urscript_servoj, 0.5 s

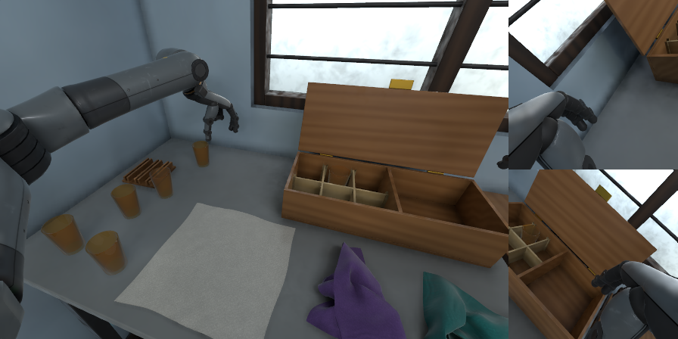R joints 74 103 -51 99 -75 72 -171, 529 -320 227, -1 0 -100, 99 17 -1, 96, tips 17 -13 122, 29 106 123, 6 107 125, -18 107 121. L joints 87 73 -72 78 103 -61 -2, 706 308 149, -1 0 -100, -89 45 1, 78, tips 16 1 123, 28 -94 125, 6 -94 125, -13 -40 67. Torso joints 446. Base. Head 17 34. Camera 135 26 439, 79 24 -56, 30 -96 0
servoj([1.2835, 1.8050, -0.8894, 1.7263, -1.3150, 1.2497, -2.9803]) # right
rq_move(0) # right
set_thumb([0.017, -0.013, 0.122]) # right
set_index([0.029, 0.106, 0.123]) # right
set_middle([0.006, 0.107, 0.125]) # right
set_ring([-0.018, 0.107, 0.121]) # right
servoj([1.5207, 1.2662, -1.2614, 1.3604, 1.7929, -1.0713, -0.0409]) # left
rq_move(47) # left
set_thumb([0.016, 0.001, 0.123]) # left
set_index([0.028, -0.094, 0.125]) # left
set_middle([0.006, -0.094, 0.125]) # left
set_ring([-0.013, -0.040, 0.067]) # left
set_torso([0.446])
set_base([0.000, 0.000, 0.0000])
set_head([0.3009, 0.5998])

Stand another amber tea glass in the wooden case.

servoj([1.2837, 1.8040, -0.8895, 1.7255, -1.3156, 1.2507, -2.9803]) # right
servoj([1.4816, 1.2525, -1.2891, 1.1701, 1.8048, -1.0454, -0.1205]) # left
rq_move(48) # left
set_index([0.028, -0.093, 0.125]) # left
set_base([0.000, 0.000, -0.0001])
